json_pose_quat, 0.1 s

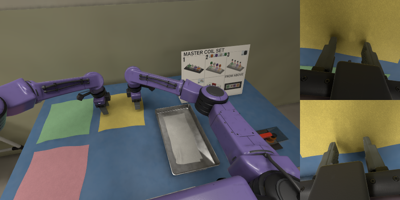R 577 -35 37, 0 0 -100, 100 -5 0, 50. L 587 145 28, 0 0 -100, -100 5 0, 50. Base. Head -12 50. Camera 125 -16 602, 63 -13 -77, -21 -98 0
{"right": {"position": [0.577, -0.035, 0.037], "rotation": [0.001, -0.724, -0.689, 0.000], "gripper": 0.050}, "left": {"position": [0.587, 0.145, 0.028], "rotation": [0.001, 0.688, -0.725, -0.001], "gripper": 0.050}, "base": [0.000, 0.000, 0.000], "head": [-0.211, 0.874]}

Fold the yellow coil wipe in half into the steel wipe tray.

{"right": {"position": [0.577, -0.035, 0.018], "rotation": [0.000, -0.725, -0.689, -0.002]}, "left": {"position": [0.587, 0.145, 0.017], "rotation": [0.000, 0.688, -0.726, 0.000]}}
